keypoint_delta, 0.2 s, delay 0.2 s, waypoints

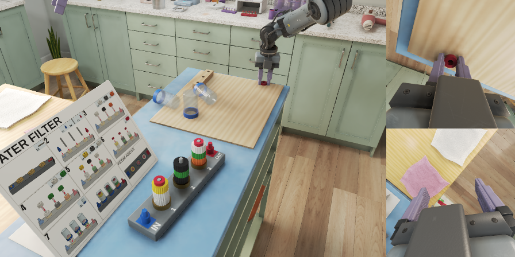R -470 286 1139, -44 88 -20, -42 0 91, 94. L 293 617 1208, -1 100 0, -99 -1 12, 26. Base. Camera 638, -1 58 82, 100 1 0

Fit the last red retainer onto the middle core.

R500500500 L493478491511500497493500499 B500500500
